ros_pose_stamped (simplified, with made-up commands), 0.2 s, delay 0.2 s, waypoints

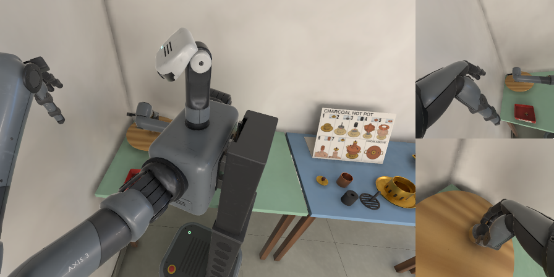R 520 -377 852, 0 0 -100, 29 -96 0, 31, tips 17 22 124, 26 70 125, 6 69 124, -14 43 56. L 363 150 1380, 0 -33 -94, -77 61 -21, 96, tips 17 13 122, 29 -106 123, 6 -107 125, -18 -107 121. Base. Camera -134 415 1678, 25 -69 -68, -92 -39 5
right_pose: {position: {x: 0.5204, y: -0.3769, z: 0.8516}, orientation: {x: 0.989, y: 0.148, z: -0.002, w: 0.002}}
right_gripper: {position: 0.0306}
right_thumb: {thumb_x: 0.0174, thumb_y: 0.0223, thumb_z: 0.1239}
right_index: {index_x: 0.0256, index_y: 0.0696, index_z: 0.1248}
right_middle: {middle_x: 0.0056, middle_y: 0.0693, middle_z: 0.1245}
right_ring: {ring_x: -0.0135, ring_y: 0.0427, ring_z: 0.0565}
left_pose: {position: {x: 0.3627, y: 0.1505, z: 1.3800}, orientation: {x: 0.416, y: -0.894, z: 0.152, w: 0.071}}
left_gripper: {position: 0.0960}
left_thumb: {thumb_x: 0.0169, thumb_y: 0.0126, thumb_z: 0.1220}
left_index: {index_x: 0.0291, index_y: -0.1060, index_z: 0.1235}
left_middle: {middle_x: 0.0056, middle_y: -0.1069, middle_z: 0.1246}
left_ring: {ring_x: -0.0180, ring_y: -0.1070, ring_z: 0.1210}
base: {forward: 0.0000, left: 0.0000, turn_left: 0.000}

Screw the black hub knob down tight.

right_pose: {position: {x: 0.5190, y: -0.3770, z: 0.8519}, orientation: {x: 0.826, y: 0.564, z: -0.004, w: 0.000}}
right_gripper: {position: 0.0395}
right_thumb: {thumb_x: 0.0163, thumb_y: 0.0178, thumb_z: 0.1234}
right_index: {index_x: 0.0255, index_y: 0.0742, index_z: 0.1248}
right_middle: {middle_x: 0.0056, middle_y: 0.0743, middle_z: 0.1244}
right_ring: {ring_x: -0.0135, ring_y: 0.0400, ring_z: 0.0645}
left_pose: {position: {x: 0.3614, y: 0.1504, z: 1.3803}, orientation: {x: 0.416, y: -0.894, z: 0.152, w: 0.070}}
left_thumb: {thumb_x: 0.0168, thumb_y: 0.0126, thumb_z: 0.1220}
